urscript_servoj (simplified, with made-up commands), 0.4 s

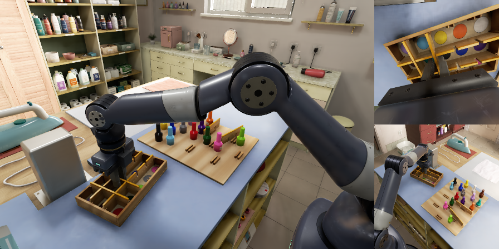R joints -26 61 41 0 78 13, 621 280 44, 0 0 -100, 24 -97 0, 15. Torso joints 529. Base. Camera 205 499 492, 53 -68 -51, -78 -63 2
servoj([-0.4624, 1.0612, 0.7210, -0.0009, 1.3573, 0.2185])
rq_move(220)
set_torso([0.529])
set_base([0.000, 0.000, 0.0000])

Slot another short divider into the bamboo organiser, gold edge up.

servoj([-0.4608, 1.0562, 0.7286, -0.0007, 1.3541, 0.2167])
set_base([0.000, 0.000, 0.0003])
